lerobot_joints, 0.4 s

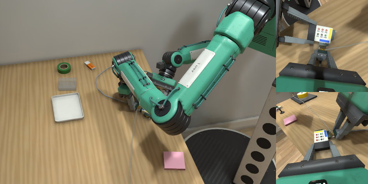R joints 16 -8 -64 81 45 -51 136, 328 325 19, -10 81 -58, 99 12 0, 49. L joints 12 57 -36 108 63 -95 41, 387 381 22, -28 -4 -96, -12 99 0, 32. Torso joints 745. Camera -170 1306 1093, 37 -63 -68, -83 -55 6
{"right_j1.pos": 15.7, "right_j2.pos": -7.9, "right_j3.pos": -63.9, "right_j4.pos": 81.2, "right_j5.pos": 44.7, "right_j6.pos": -50.7, "right_j7.pos": 136.3, "right_grip.pos": 45, "left_j1.pos": 11.8, "left_j2.pos": 56.9, "left_j3.pos": -35.5, "left_j4.pos": 107.6, "left_j5.pos": 63.3, "left_j6.pos": -94.7, "left_j7.pos": 40.7, "left_grip.pos": 29, "t1.pos": 745.4}

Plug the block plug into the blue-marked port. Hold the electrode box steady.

{"right_j1.pos": 15.6, "right_j2.pos": -7.9, "right_j3.pos": -63.9, "right_j4.pos": 81.1, "right_j5.pos": 44.7, "right_j6.pos": -50.5, "right_j7.pos": 136.2, "right_grip.pos": 36, "left_j1.pos": 11.3, "left_j2.pos": 57.2, "left_j3.pos": -35.4, "left_j4.pos": 108.2, "left_j5.pos": 63.4, "left_j6.pos": -94.4, "left_j7.pos": 41.0, "left_grip.pos": 0, "t1.pos": 745.2}
